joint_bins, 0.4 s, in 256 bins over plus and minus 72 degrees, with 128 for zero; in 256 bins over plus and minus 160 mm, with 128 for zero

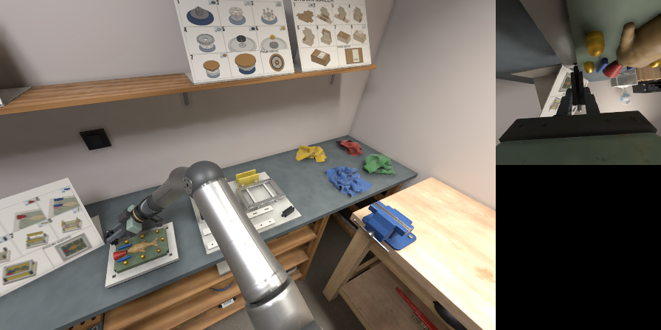R joints -8 60 19 79 69 46 52, 618 405 946, 1 88 -47, -100 1 0, 21. Torso joints 579. Base. Camera 12 114 1604, 73 -33 -60, -41 -91 0

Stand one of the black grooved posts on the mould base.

128 131 128 127 129 127 126 0 128 128 128 128
